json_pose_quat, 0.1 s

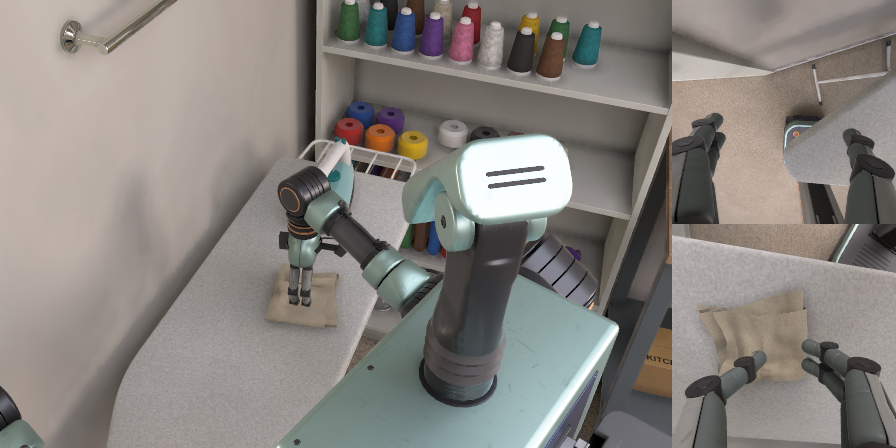R 552 -373 949, -1 1 -100, -50 86 2, 38, tips 0 -28 145, 12 27 147, -12 27 146. L 545 237 961, 0 0 -100, 0 -100 0, 126, tips 0 75 145, 12 -74 147, -12 -74 147. Camera -115 407 1962, 47 -61 -64, -78 -62 3
{"right": {"position": [0.552, -0.373, 0.949], "rotation": [0.003, 0.260, -0.966, -0.008], "gripper": 0.038, "thumb": [0.000, -0.028, 0.145], "index": [0.012, 0.027, 0.147], "middle": [-0.012, 0.027, 0.146]}, "left": {"position": [0.545, 0.237, 0.961], "rotation": [0.001, -1.000, 0.000, 0.001], "gripper": 0.126, "thumb": [0.000, 0.075, 0.145], "index": [0.012, -0.074, 0.147], "middle": [-0.012, -0.074, 0.147]}}

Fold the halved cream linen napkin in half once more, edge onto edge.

{"right": {"position": [0.553, -0.391, 0.948], "rotation": [0.002, 0.227, -0.974, -0.006], "gripper": 0.028, "thumb": [0.000, -0.023, 0.145], "index": [0.012, 0.022, 0.147], "middle": [-0.012, 0.022, 0.146]}}
